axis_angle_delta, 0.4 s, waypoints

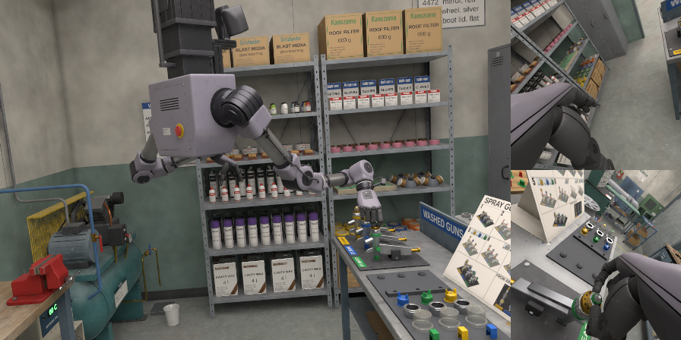R 525 -344 141, 2 1 -100, -66 -75 -2, 7, tips 14 30 109, 22 60 110, 5 45 63, -12 43 55, -28 40 51. L 401 362 283, 0 0 -100, -100 0 0, 96, tips 15 12 123, 26 -105 124, 5 -106 125, -16 -106 122, -40 -102 103. Base. Camera -763 -1224 583, 63 76 -13, 76 -65 -8

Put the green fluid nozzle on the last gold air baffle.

right position: 0.0 0.0 0.0; rotation: 0.23 0.05 -0.97 2.5; gripper: 0.0; thumb: 0.3 1.2 -0.4; index: -0.1 -1.1 -0.7; middle: 0.0 0.0 0.0; ring: 0.0 -0.1 0.1; little: 0.0 0.0 0.0
left position: 0.0 0.0 0.0; rotation: 0.01 0.92 -0.39 0.1
base: 0.0 0.0 0.0
